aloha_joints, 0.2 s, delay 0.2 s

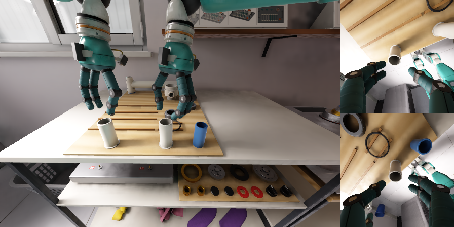R joints 90 33 -71 83 -85 85 22, 460 5 132, -15 14 -98, -71 -70 1, 49, tips 0 -34 145, 12 32 146, -12 32 146. L joints 91 53 -78 93 -83 92 -60, 459 174 140, -17 10 -98, -50 -87 -1, 47, tips 0 33 145, 12 -32 146, -12 -32 146. Torso joints 472. Base. Head 0 30. Camera 198 0 269, 87 0 -50, 0 -100 0
[1.595, 0.918, -1.367, 1.626, -1.451, 1.609, -1.054, 0.38, 0.000, 0.033, 0.145, 0.012, -0.032, 0.146, -0.012, -0.032, 0.146, 1.568, 0.577, -1.235, 1.447, -1.477, 1.479, 0.390, 0.39, 0.000, -0.034, 0.145, 0.012, 0.032, 0.146, -0.012, 0.032, 0.146, 0.472, 0.000, 0.000, 0.000, 0.000, 0.522]

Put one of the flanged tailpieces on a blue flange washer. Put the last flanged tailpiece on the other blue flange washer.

[1.595, 0.919, -1.367, 1.627, -1.451, 1.609, -1.054, 0.38, 0.000, 0.033, 0.145, 0.012, -0.032, 0.147, -0.012, -0.032, 0.146, 1.568, 0.577, -1.235, 1.448, -1.477, 1.479, 0.390, 0.39, 0.000, -0.033, 0.145, 0.012, 0.032, 0.147, -0.012, 0.032, 0.146, 0.472, -0.002, 0.021, 0.000, 0.000, 0.522]
